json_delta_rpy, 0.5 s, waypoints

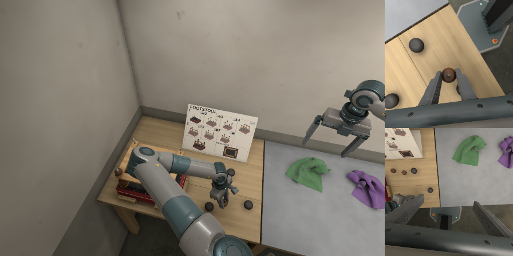R 602 32 516, 0 0 -100, 0 -100 0, 128. L 418 306 84, -5 -26 -97, -98 20 0, 36. Base. Camera -44 301 1176, 59 25 -76, 42 -91 3

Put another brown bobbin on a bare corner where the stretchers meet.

{"right": {"position": {"x": 0.1, "y": -0.2, "z": -0.2}}, "left": {"position": {"x": -60.3, "y": 148.0, "z": 122.2}, "rotation": {"roll": 0.1, "pitch": 0.4, "yaw": 0.0}, "grip": 0.00}, "base": {"forward": 0.0, "left": -0.2, "turn_left": 0.0}}
